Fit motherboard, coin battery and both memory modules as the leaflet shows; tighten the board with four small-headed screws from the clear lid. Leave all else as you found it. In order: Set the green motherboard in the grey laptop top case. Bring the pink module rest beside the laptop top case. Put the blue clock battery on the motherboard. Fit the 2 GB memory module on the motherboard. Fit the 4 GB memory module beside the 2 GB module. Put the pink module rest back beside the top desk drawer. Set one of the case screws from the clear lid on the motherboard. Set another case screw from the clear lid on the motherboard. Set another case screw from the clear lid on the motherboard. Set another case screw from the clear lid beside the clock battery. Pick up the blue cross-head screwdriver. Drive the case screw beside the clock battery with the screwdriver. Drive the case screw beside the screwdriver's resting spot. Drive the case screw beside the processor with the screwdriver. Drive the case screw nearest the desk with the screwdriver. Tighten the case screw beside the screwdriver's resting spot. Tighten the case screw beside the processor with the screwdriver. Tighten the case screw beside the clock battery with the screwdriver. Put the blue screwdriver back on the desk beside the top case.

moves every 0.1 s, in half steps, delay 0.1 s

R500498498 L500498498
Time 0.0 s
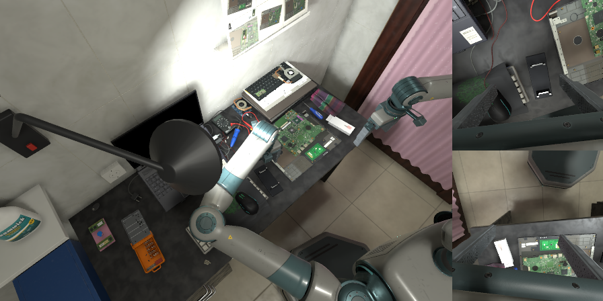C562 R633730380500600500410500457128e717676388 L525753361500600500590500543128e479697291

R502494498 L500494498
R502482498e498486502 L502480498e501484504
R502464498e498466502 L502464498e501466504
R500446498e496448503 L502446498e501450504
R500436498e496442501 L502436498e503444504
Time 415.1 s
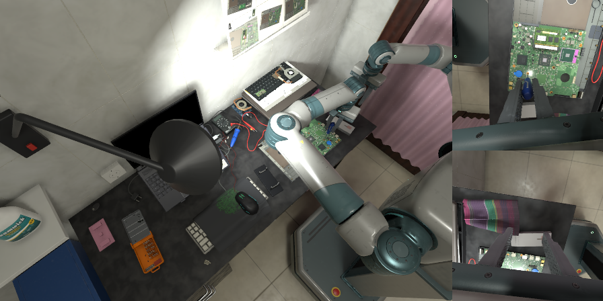C562 R640750444500600500563500423061e723699444 L607757408500600500419500559020e538681358

L504494497500378502500e507494503
Re496502501 L504498497500368502500
L504498499500366502500
L502496500502364500500
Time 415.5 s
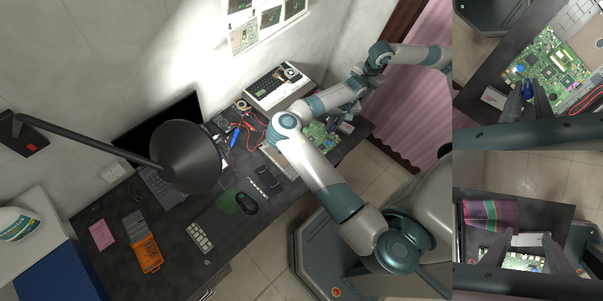C562 R640750444500600500563500423061e723700444 L608756408499600499401499489020e539680359

R499500496 L500500500502364500500
L500498500500366500500
L500498500500366500500
L500498500500366500500e502498502
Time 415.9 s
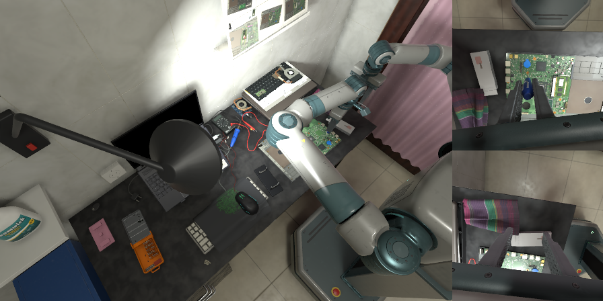C562 R640750443500600500563500423061e723699444 L608756408500600499442500418020e539679359

L498498500500364500500
L498498500500364500500
L498498500500364500500e502496502
L498498500500366500500
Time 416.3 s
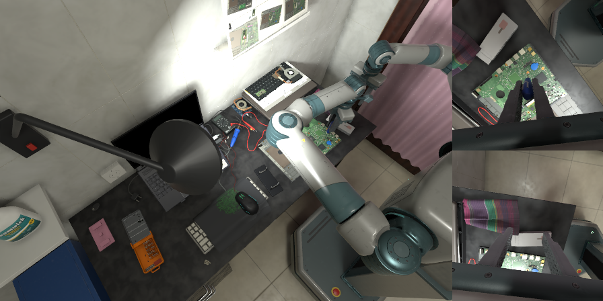C562 R640750443500600500563500423061e723699444 L608756409501600500523499403020e539679359

L498498498500366500500e502488500
L497498496500366500500
L495496497500364500500
L495496497500364500500
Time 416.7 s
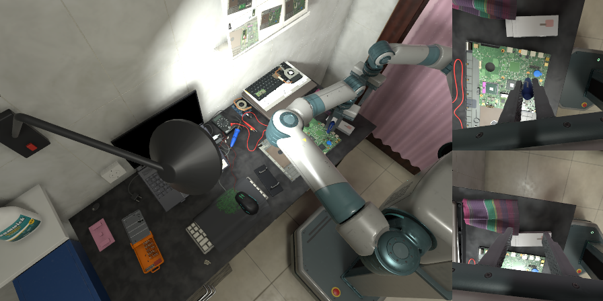C562 R640750443500600500563500423061e723699444 L608756409501600500588499452020e539677359

L495498497500366500500
L497498496500366500500e502492502
L497498496500366500500
L499498494500364500500
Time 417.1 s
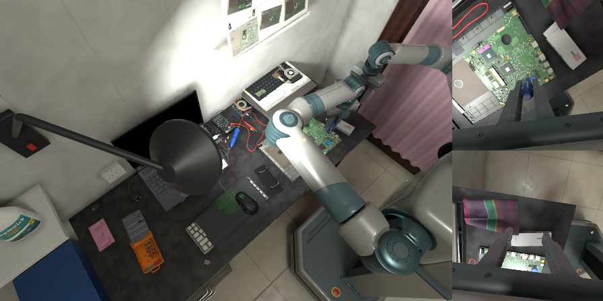C562 R640750443500600500563500423061e723699444 L607756409500600500594500534020e539676358

L499500492500364500500e502490500
L499498494500364500500
L499498494500366500500
L501498496500374500500
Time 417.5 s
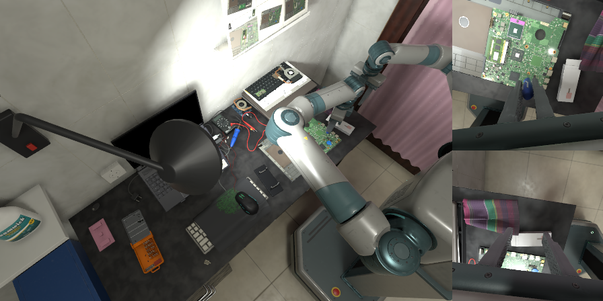C562 R640750443500600500563500423061e723699444 L607756408500600500537500593020e539674358

L501498496502412500500
L501496496502456500500
hold
hold
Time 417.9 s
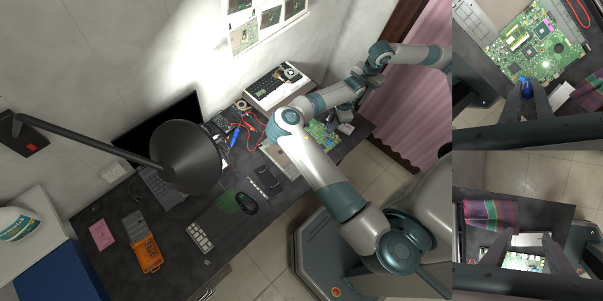C562 R640750443500600500563500423061e723699444 L607756408500600501489499599020e539673358

hold
L500500498
L500500498498500500500
L502502498
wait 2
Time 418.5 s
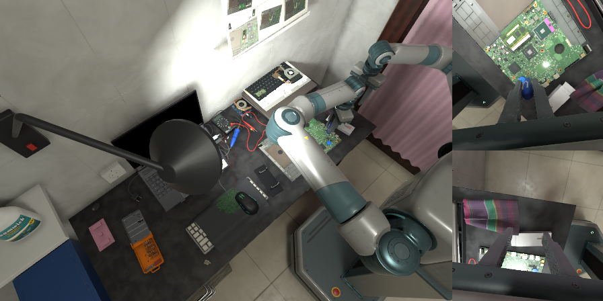C562 R640750443500600500563500423061e723699444 L607756408500600500488500599020e539673358

hold
L500496498
L500494498
L498494498
hold
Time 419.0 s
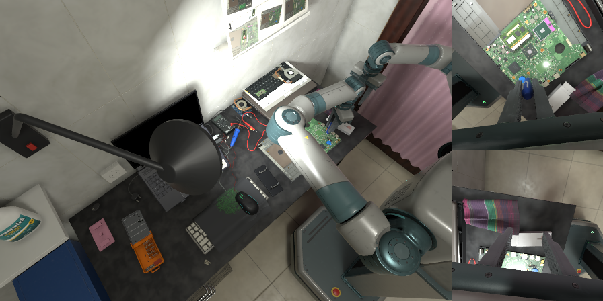C562 R640750443500600500563500423061e723699444 L607756408500600500488500599020e540673359

L497500496
L499502496
hold
hold
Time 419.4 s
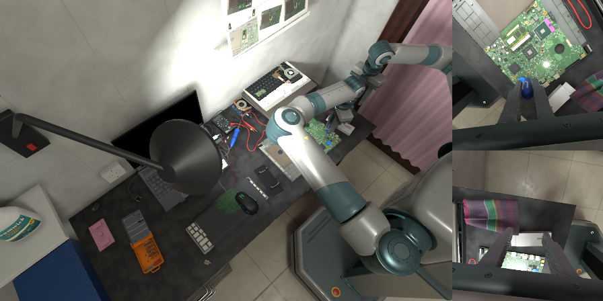C562 R640750443500600500563500423061e723699444 L607757408500600500488500599020e539673358

hold
L500496498
L500494498
hold
L502496498
L502500498
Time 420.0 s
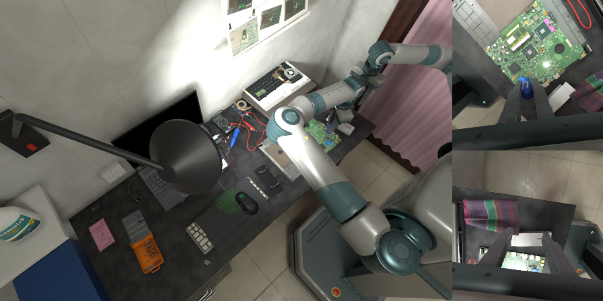C562 R640750443500600500563500423061e723699444 L607756408500600500488500599020e539673358

hold
L500502498
hold
hold
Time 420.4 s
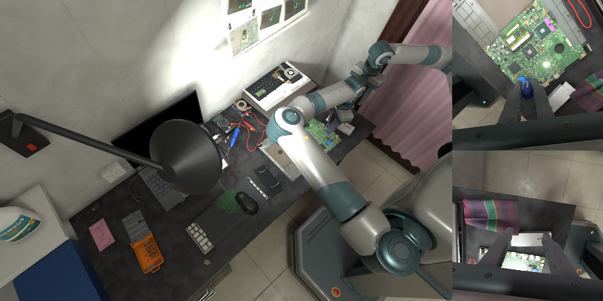C562 R640750443500600500563500423061e723699444 L607757408500600500488500599020e540673359

hold
L500500498
L499502496
hold
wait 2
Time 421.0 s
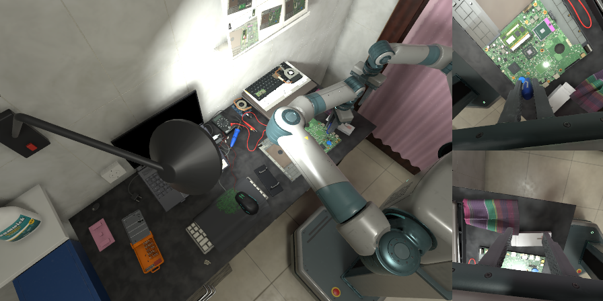C562 R640750443500600500563500423061e723699444 L607757408500600500488500599020e539673359

L500502498
L500504498500508500500
L500504498500548500500
L498504500500592500500e500510502
L498504500500624500500
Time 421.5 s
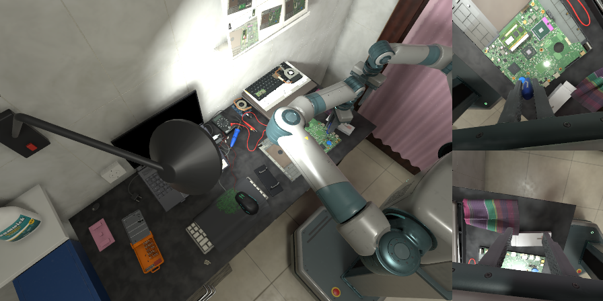C562 R640750443500600500563500423061e723699444 L607757408500600500497500600020e540674359

L498504500500634500500
L500504500500636500500e502510502
L500504500500636500500
L500504500500638500500
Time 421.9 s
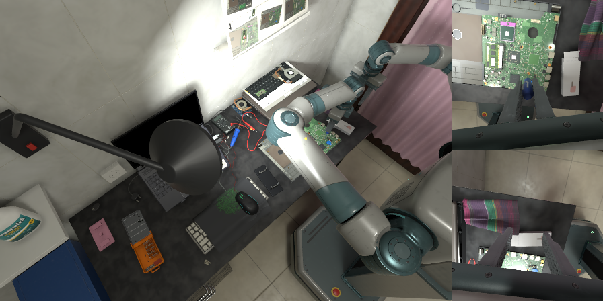C562 R640750443500600500563500423061e723699444 L607757409500600500569500572020e539675359

L500504500502638500500
L502504500502638500500e502508502
L502504500502636502500
L502504500502636502500
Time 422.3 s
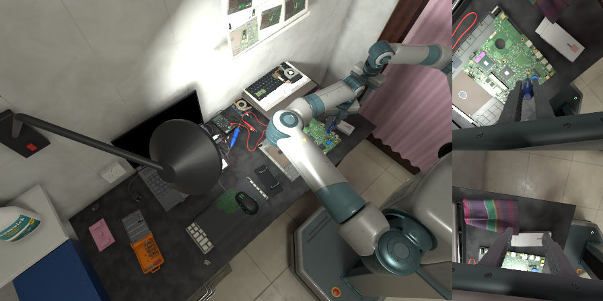C562 R640750443500600500563500423061e723699444 L607757409501600500600499495020e539677359

L502504500502636502500
L502504498500636500500e500510502
L501504496502636500500
L501504496502636500500
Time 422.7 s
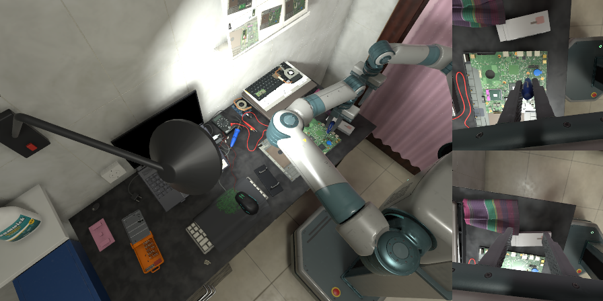C562 R640750443500600500563500423061e723699444 L608757409501600499563499422020e540678359

L501504496502638500500
L501504496502638500500e502508502
L499504496502636500500
L499504494504636499500
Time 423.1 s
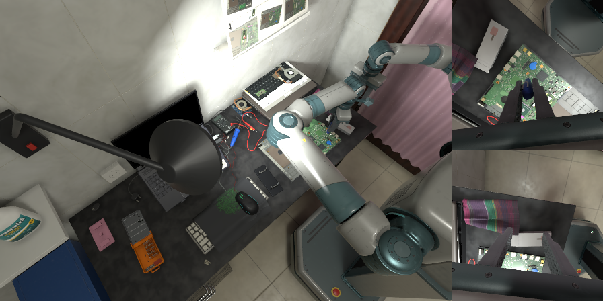C562 R640750443500600500563500423061e723698444 L608757409501600499482499402020e540679359

L499504494502636500500
L499504496502636500500e498508498
L499504496502636498500
L497504496502636498500
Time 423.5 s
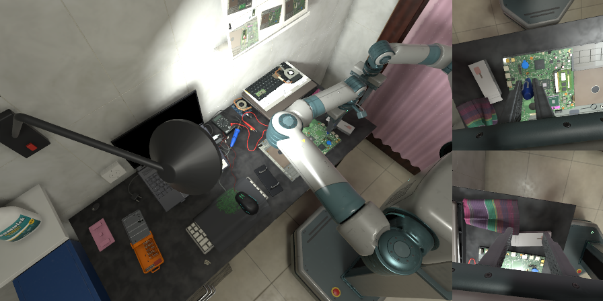C562 R640750443500600500563500423061e723698444 L608757408500600499414499448020e540680359

L497504496500636498500e498504498
L497504496500634498500
L499504496500598498500
L499504496502552500500
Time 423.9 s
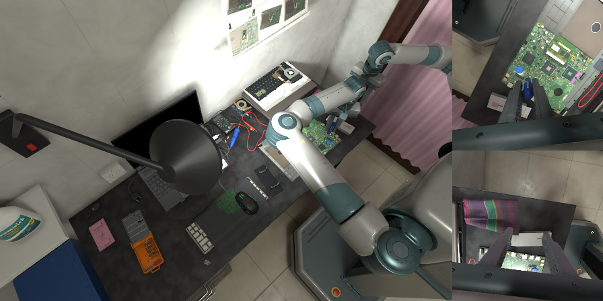C562 R640750443500600500563500423061e723699444 L608757408500600499405500530020e539680359

hold
hold
hold
L502502498500452498500
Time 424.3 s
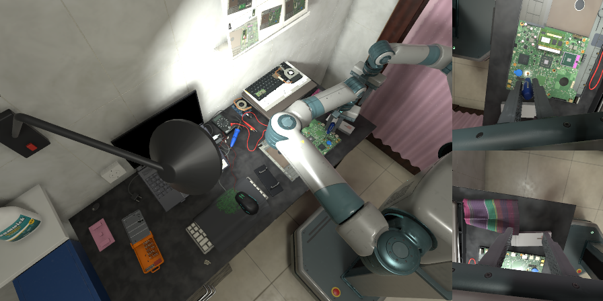C562 R640750443500600500563500423061e723699444 L607757408499600500414500551020e539680359

L502500500500406500500e502502502
L504498499500372500500
L504500499500364500500e505498503
L504500499502362500500
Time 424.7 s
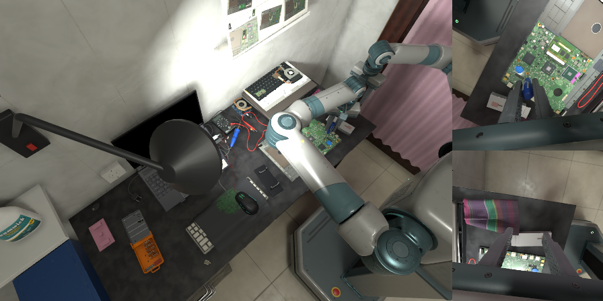C562 R640750444500600500563500423061e723699444 L608757408500600499400500508020e539680359

L504500499502364500500e502496500
L502500502502364500500
L502500502500364498500
L500500502502364498500e502496502
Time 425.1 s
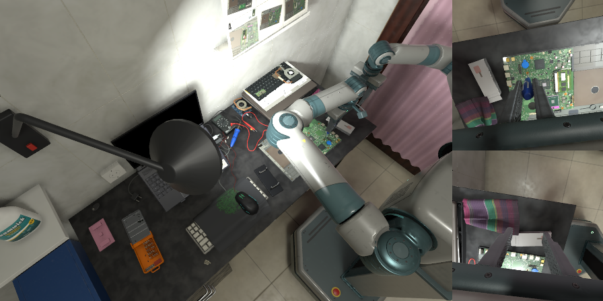C562 R640750443500600500563500423061e723700444 L608757408500600500428499430020e540679359

L500500502502364500500
L500500502502364500500
L498500502502364500500
L498500500502364500500e500496500
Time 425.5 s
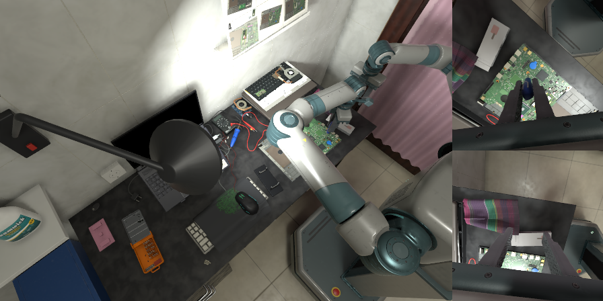C562 R640750443500600500563500423061e723699444 L608757409500600500505500400020e540678359

L496500501502364500500
L496500499502364500500
L496500499500364500500e500498500
L495500497500364500500
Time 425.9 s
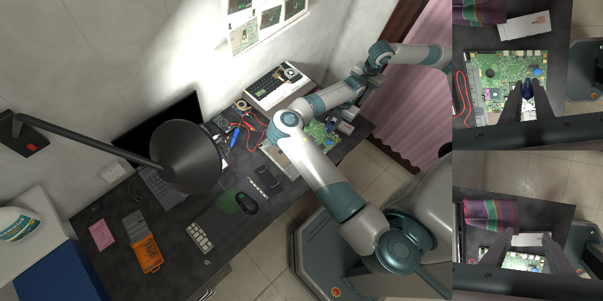C562 R640750443500600500563500423061e723699444 L608757409500600500578500438020e540677359

L495500497500364500500
L495500495500364502500e502490500
L497500494500364502500
L497500494500364502500
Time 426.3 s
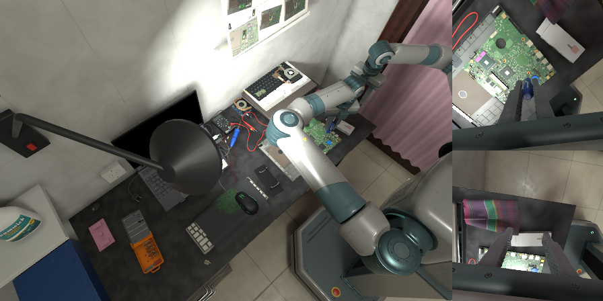C562 R640750443500600500563500423061e723699444 L607757409500600500598499518020e539676359

L497500494500364502500
L499500494500364500500e502492502
L499500494500364500500
L499500494500370500500
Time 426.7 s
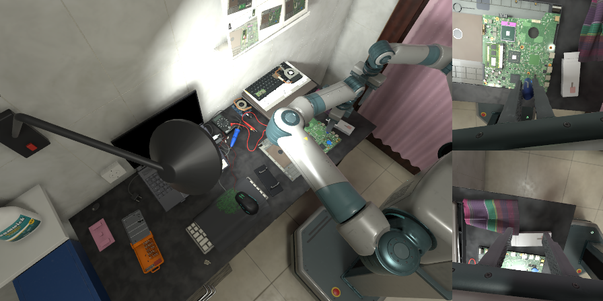C562 R640750443500600500563500423061e723699444 L607757409500600500551500586020e539674359

L499502494500440502500
L499504496500530500500e505504503
L498504500498602500500
L498504500498630500500
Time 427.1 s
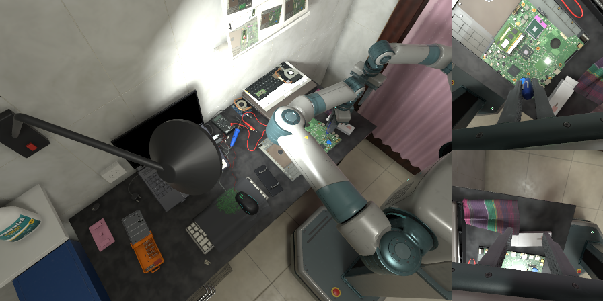C562 R640750443500600500563500423061e723699444 L607757408500600501511499599020e539673359

L500504500500638500500
L500504500500638500500e503516504
L500504500500638502500
L502504500500638502500
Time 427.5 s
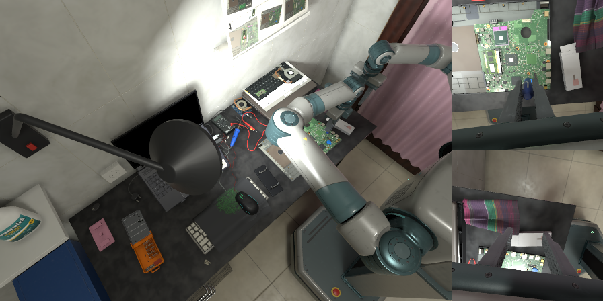C562 R640750443500600500563500423061e723699444 L607757409501600500580499560020e539675359

L502504500500638502500e505512503
L502504500500638502500
L502504498500638500500
L502504498502638500500e502506502
